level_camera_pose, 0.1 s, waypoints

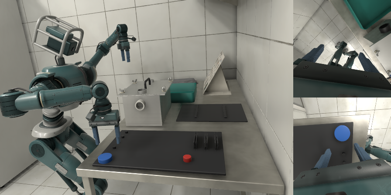R -194 391 807, 0 100 -1, -99 0 10, 74. L -162 162 1579, 0 100 0, 37 0 -93, 110. Base. Camera 464, -3 27 96, 99 10 0
R451598452500600499401500510074 L460540645500600500537500407110 B500500500

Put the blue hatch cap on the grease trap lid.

R452598452 L460541645499600500536500407110 B500498500
